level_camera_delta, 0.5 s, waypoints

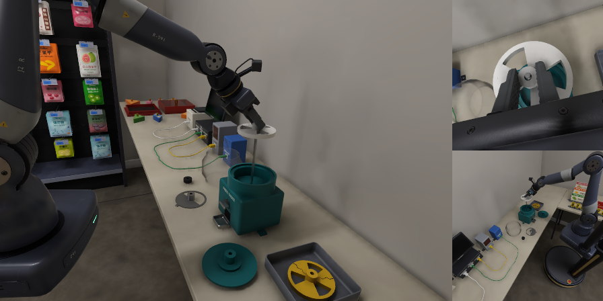R 97 201 692, 61 73 30, 43 1 -90, 23. Camera 518, 2 39 92, 100 -5 0

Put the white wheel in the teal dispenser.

R500607500500500500493
